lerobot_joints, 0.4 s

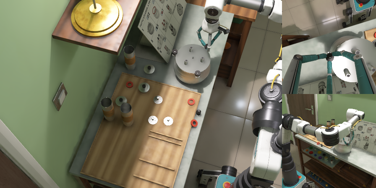R joints 71 101 -59 101 -84 97 141, 366 -544 133, 0 0 -100, 75 66 0, 19, tips 0 -15 197, 18 7 198, -11 9 198. Torso joints 284. Base. Camera 287 607 1747, 17 -44 -88, -96 -29 -4
{"j1.pos": 71.5, "j2.pos": 100.5, "j3.pos": -58.9, "j4.pos": 101.2, "j5.pos": -84.5, "j6.pos": 96.8, "j7.pos": 141.0, "grip.pos": 11, "thumb_x.pos": 0.0, "thumb_y.pos": -14.5, "thumb_z.pos": 196.9, "index_x.pos": 18.3, "index_y.pos": 6.5, "index_z.pos": 198.4, "middle_x.pos": -11.0, "middle_y.pos": 8.6, "middle_z.pos": 198.0, "t1.pos": 283.8, "forward.pos": 0.0, "left.pos": 0.0, "turn_left.pos": 0.0}

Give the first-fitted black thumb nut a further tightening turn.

{"j1.pos": 71.5, "j2.pos": 100.3, "j3.pos": -58.8, "j4.pos": 101.2, "j5.pos": -84.6, "j6.pos": 96.9, "j7.pos": 144.1, "grip.pos": 15, "thumb_x.pos": 1.0, "thumb_y.pos": 9.7, "thumb_z.pos": 187.8, "index_x.pos": -25.8, "index_y.pos": -0.3, "index_z.pos": 179.4, "middle_x.pos": 13.0, "middle_y.pos": -18.4, "middle_z.pos": 183.0, "t1.pos": 283.8, "forward.pos": 0.1, "left.pos": 0.1, "turn_left.pos": 0.0}
